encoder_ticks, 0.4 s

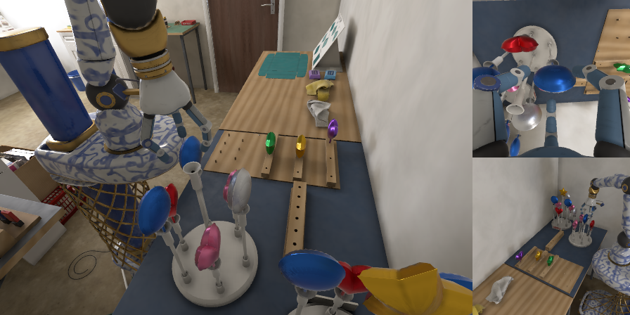R joints -30 8 -69 109 13 67 -101, 383 -192 321, 7 5 -100, 53 84 8, 73, tips 0 -44 147, 38 22 147, -39 22 147. Torso joints 574. Base. Camera 601 -533 600, -23 73 -64, 97 24 -7
1703,2137,1262,3293,2195,2809,899,73,0,-44,147,38,22,147,-39,22,147,574,0,0,2048

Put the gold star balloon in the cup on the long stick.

1647,2103,1285,3208,2148,2899,1002,73,0,-45,147,39,22,147,-39,22,147,574,0,0,2048
